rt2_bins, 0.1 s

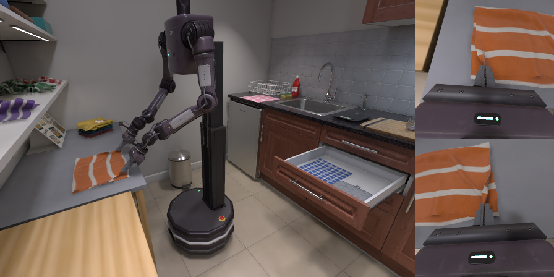R 482 -166 810, 71 2 -70, -1 -100 -4, 2. L 484 118 810, 71 -3 -71, -1 -100 4, 2. Base. Camera 520 1111 1356, -43 -81 -39, -88 48 -2

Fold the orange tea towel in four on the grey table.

0 127 128 128 128 128 128 255 127 128 128 128 128 128 254 128 128 128
